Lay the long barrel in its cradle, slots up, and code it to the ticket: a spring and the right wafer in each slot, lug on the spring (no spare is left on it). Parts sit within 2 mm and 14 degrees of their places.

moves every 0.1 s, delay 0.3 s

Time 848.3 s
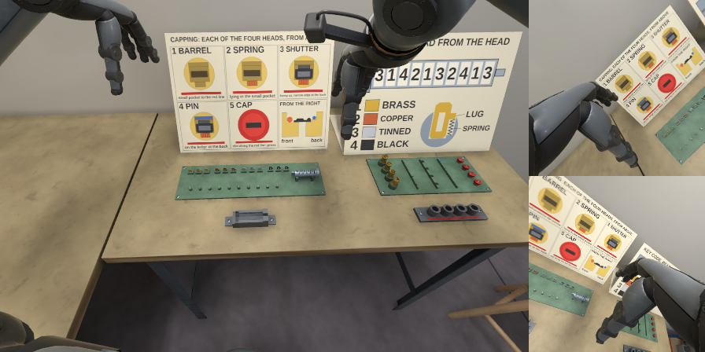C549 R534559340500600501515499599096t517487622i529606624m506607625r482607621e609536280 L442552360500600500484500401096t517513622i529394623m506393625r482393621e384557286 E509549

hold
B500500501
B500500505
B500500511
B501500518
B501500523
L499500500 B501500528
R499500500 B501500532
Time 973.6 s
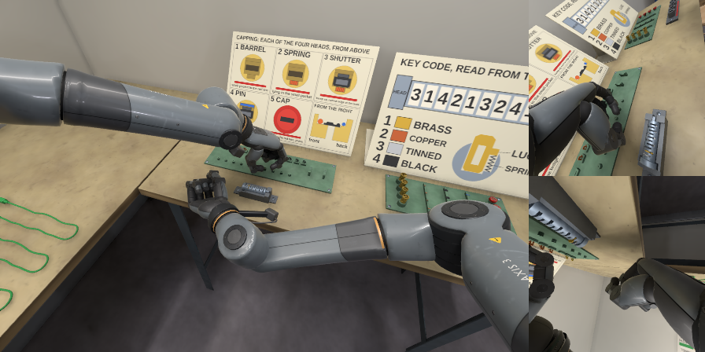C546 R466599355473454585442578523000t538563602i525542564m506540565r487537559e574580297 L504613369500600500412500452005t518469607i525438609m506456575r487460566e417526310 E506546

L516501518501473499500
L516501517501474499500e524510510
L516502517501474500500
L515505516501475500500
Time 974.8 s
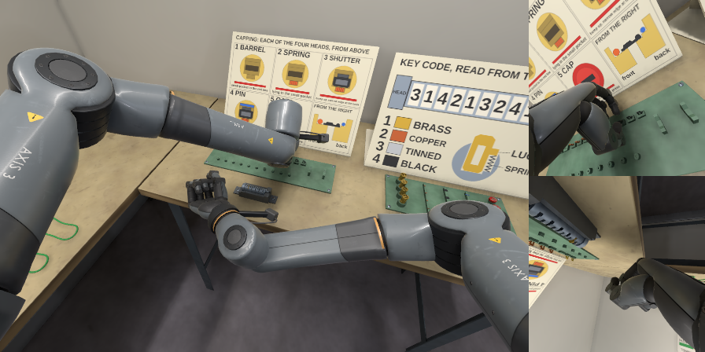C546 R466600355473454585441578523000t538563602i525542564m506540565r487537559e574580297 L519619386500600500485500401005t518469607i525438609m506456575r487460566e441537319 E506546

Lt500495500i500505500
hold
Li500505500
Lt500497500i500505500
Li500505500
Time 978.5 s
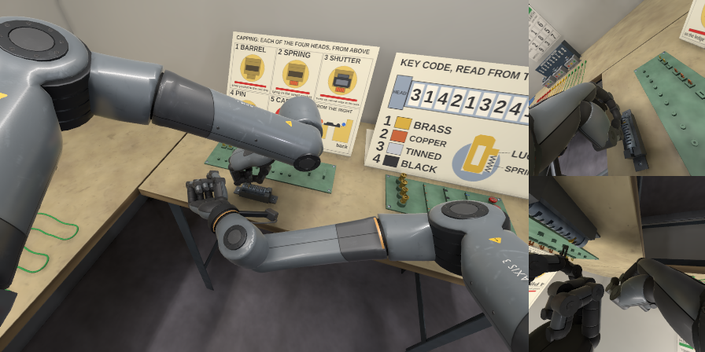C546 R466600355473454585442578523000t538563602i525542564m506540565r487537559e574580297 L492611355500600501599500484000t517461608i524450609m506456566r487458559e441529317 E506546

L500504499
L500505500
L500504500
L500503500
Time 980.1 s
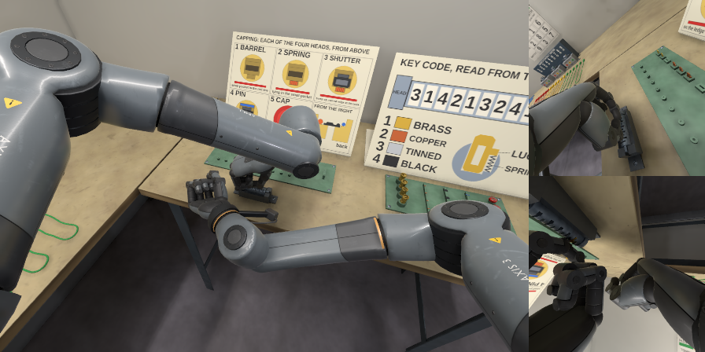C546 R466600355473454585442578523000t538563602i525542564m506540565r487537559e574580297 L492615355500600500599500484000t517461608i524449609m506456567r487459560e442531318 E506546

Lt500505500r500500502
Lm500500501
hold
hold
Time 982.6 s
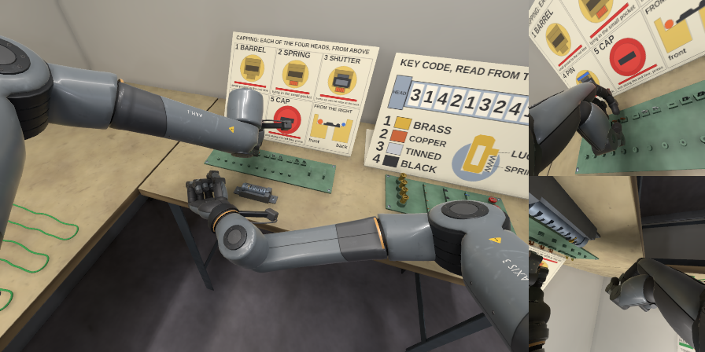C546 R466600355473454585442578523000t538563602i525542564m506540565r487537559e574580297 L496615391499600500494500400006t517469608i525438609m506456575r487460566e428531315 E506546

L500503500
hold
hold
hold
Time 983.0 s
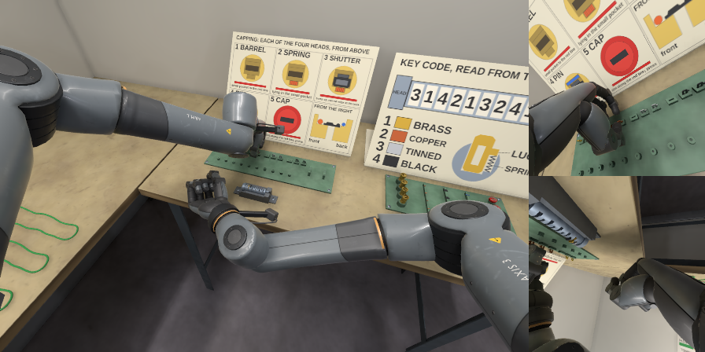C546 R466600355473454585442578523000t538563602i525542564m506540565r487537559e574580297 L496619394500600500485500401006t517469608i525438609m506456575r487460566e428534316 E506546

Lt500493500i499505500
hold
Li499505500
Lt500497500i499505500
Lt500498500i499505500
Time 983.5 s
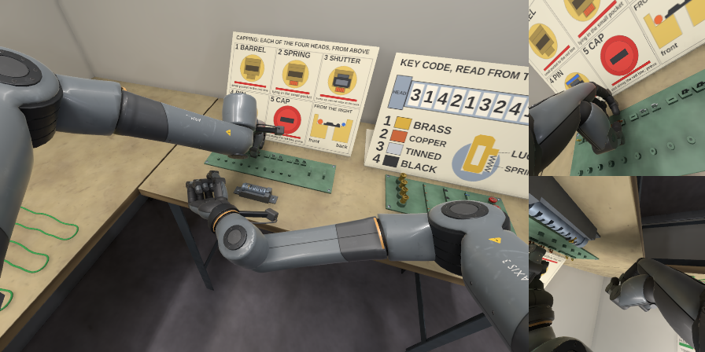C546 R466600355473454585442578523000t538563602i525542564m506540565r487537559e574580297 L496619394500600500485500401001t517466608i525441609m506456575r487460566e428534316 E506546

Lt500497500i499505500
Lt500496500
Lt501498498i500503498
Lt501496497i500504497m500500497r500500497
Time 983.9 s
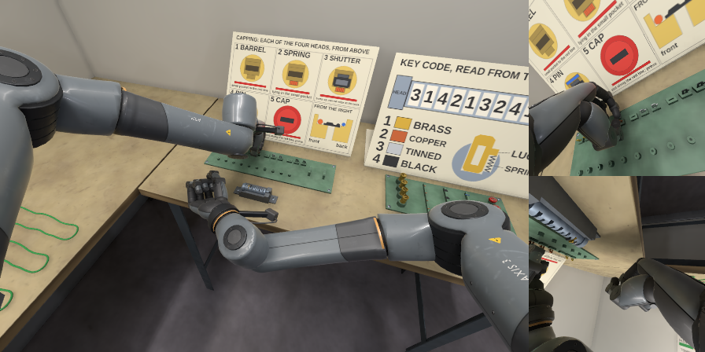C546 R466600355473454585442578523000t538563602i525542564m506540565r487537559e574580297 L496619394500600500485500401000t517461608i524447609m506456575r487460566e428534316 E506546

Li500505497
L500498500t501496498m500500497r500500497
L500494500m500500497r500500497
L500489500500501500500m500500497r500500497
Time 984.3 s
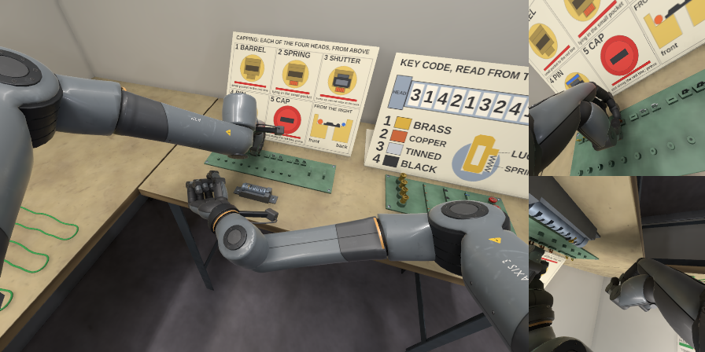C546 R466600355473454585442578523000t538563602i525542564m506540565r487537559e574580297 L496619394500600500485500401000t517460608i524449609m506456573r487460565e428534316 E506546

L500484499m500500497r500500497
L500481494500507500500m500500497r500499498
L500480485500517500500e484483490
L499485478500525500500r500499499e481483488
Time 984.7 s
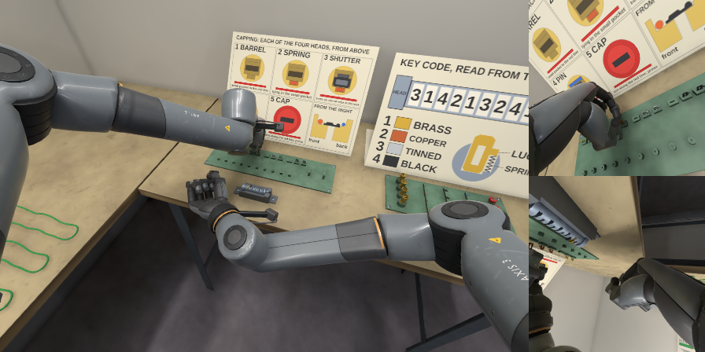C546 R466600355473454585442578523000t538563602i525542564m506540565r487537559e574580297 L496616394501600500484500401000t517460608i524449609m506456569r487460561e427533315 E506546

L499492475500530500500e480487488
L499498473500532500500e483490489
L499500473499532500500
R500500500 L499500473499532500500
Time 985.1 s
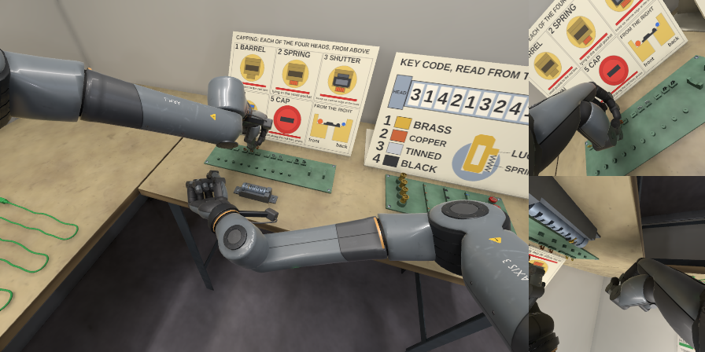C546 R466599355473454585442578523000t538563602i525542564m506540565r487537559e574580297 L496608387500600501457501410000t517460608i524449609m506456567r487458559e421527312 E506546

L499500473500532500500
L499501473500532500500
L499501473499532500500
L499500472499532500500
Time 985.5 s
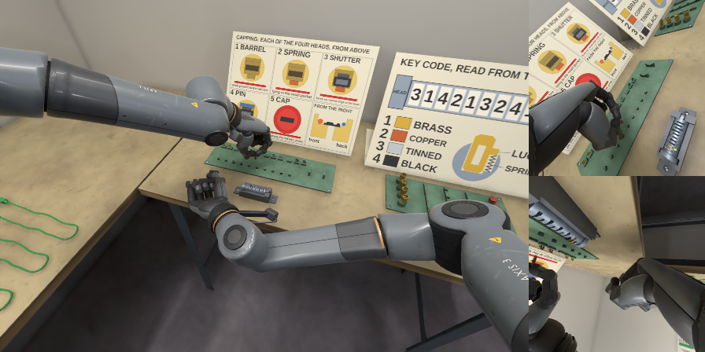C546 R466599355473454585441578523000t538563602i525542564m506540565r487537559e574580297 L495608375500600501420501440000t517460608i524449609m506456567r487458559e415523307 E506546

L500500472499533501500
L500502475499530501500e498513502
L500505479499525500500
L500506486499517500500
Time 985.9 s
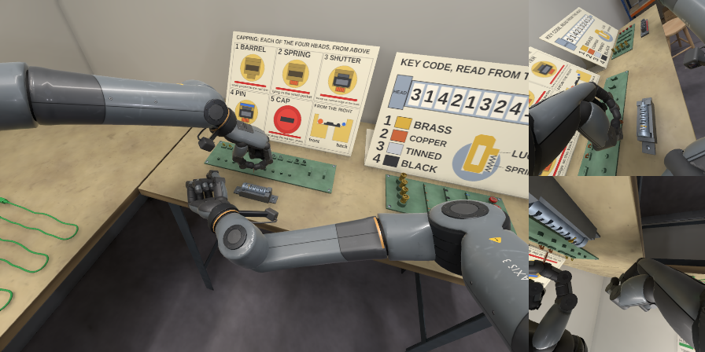C546 R466599355473454585442578523000t538563602i525542564m506540565r487537559e574580297 L495608363500600502401501483000t517460608i524449609m506456567r487458559e408530306 E506546

L500504493
L500502498
L500501499499500500500
L500500500
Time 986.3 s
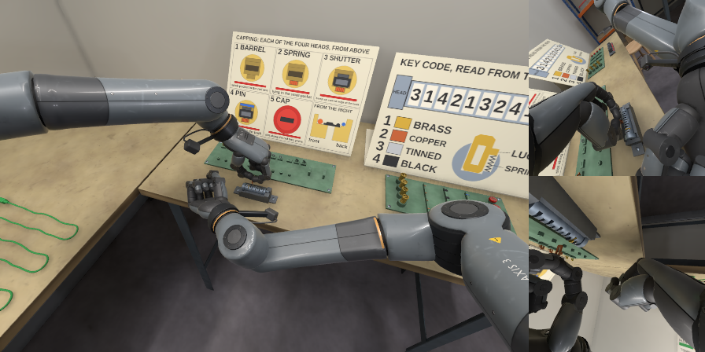C546 R466600355473454585442578523000t538563602i525542564m506540565r487537559e574580297 L494610356500600502401500515000t517460608i524449609m506456567r487458559e407535307 E506546

hold
hold
L500503499
L500505499
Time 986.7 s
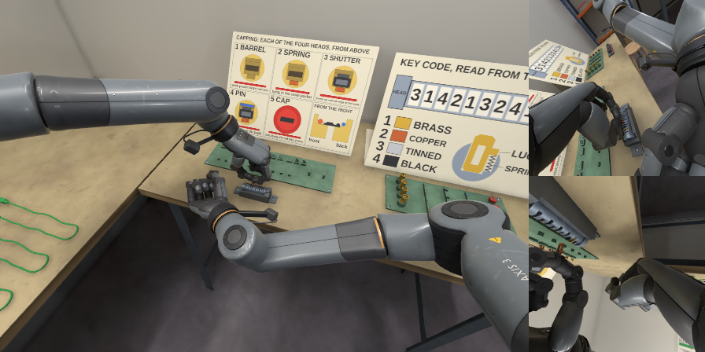C546 R466599355473454585442578523000t538563602i525542564m506540565r487537559e574580297 L494610356500600501401500515000t517460608i524449609m506456567r487458559e407536307 E506546

L500505500
L500504500
L500503500
L500503499
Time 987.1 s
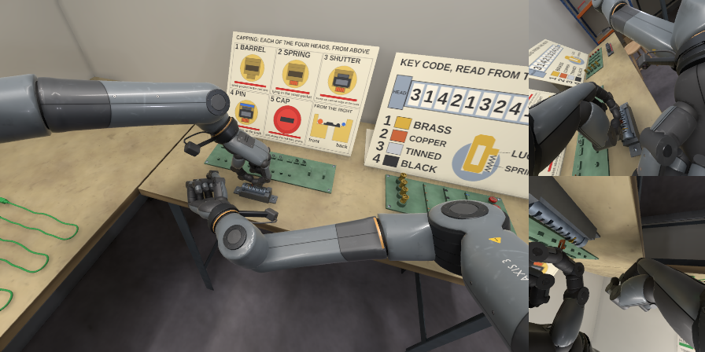C546 R466599355473454585442578523000t538563602i525542564m506540565r487537559e574580297 L494612356500600501401500515000t517460608i524449609m506456567r487458559e407536307 E506546

hold
hold
hold
L500501501
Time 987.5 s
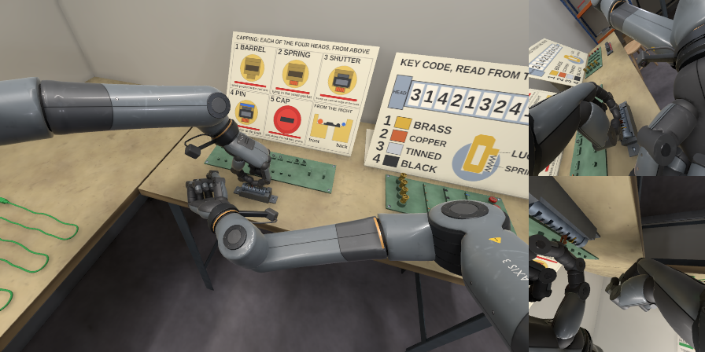C546 R466599355473454585442578523000t538563602i525542564m506540565r487537559e574580297 L494613356500600500401500515000t517460608i524449609m506456567r487458559e407537307 E506546

L500503501
L500504500
L500504500t501497499i500503499
Lt500499500i500501500
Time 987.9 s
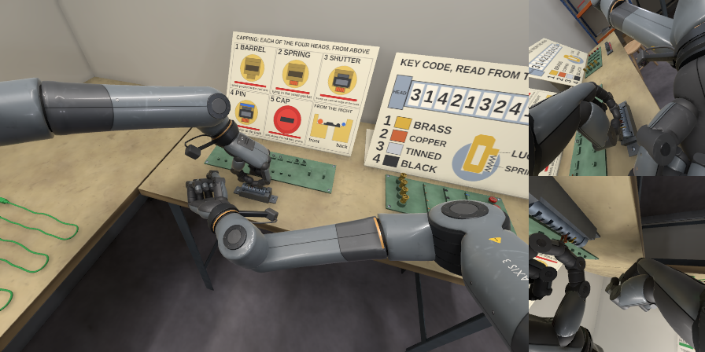C546 R466599355473454585442578523000t538563602i525542564m506540565r487537559e574580297 L494614356500600500401500515000t517460608i524449609m506456567r487458559e407537307 E506546

Lt500502500i500496500m500500502r500501502
Lt500508500i501491500m500500505r500501505
Lt500509501i501490500m500500506r500501505
Lt501506500m500500505r500500505
